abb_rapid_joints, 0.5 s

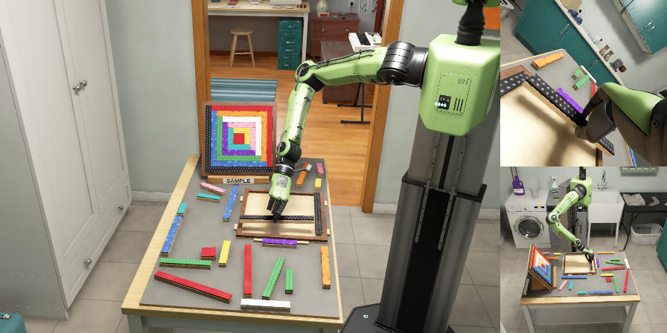R joints -47 67 102 -3 40, 324 -426 70, 23 -16 -96, 89 44 14, 8, tips 15 30 124, 16 61 125, 7 44 63, -10 42 56. Torso joints 854. Base. Camera 1461 182 946, -75 -47 -47, -53 85 0
MoveAbsJ [-47.1,67.1,102.0,-3.3,40.1], vmax, fine, tool0;
g_MoveTo 7.7;
Set_thumb [15.1,30.1,124.2];
Set_index [15.8,61.4,125.2];
Set_middle [6.5,44.2,63.3];
Set_ring [-10.3,42.3,56.0];
Set_torso [854.2];
Set_base [0.0,0.0,0.0];

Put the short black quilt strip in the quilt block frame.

MoveAbsJ [-47.0,67.3,102.2,-3.6,40.3], vmax, fine, tool0;
g_MoveTo 0.0;
Set_thumb [16.9,47.5,118.8];
Set_index [18.2,44.5,119.2];
Set_middle [6.5,44.2,63.2];
Set_ring [-10.2,41.9,56.7];
Set_base [1.6,0.0,0.1];
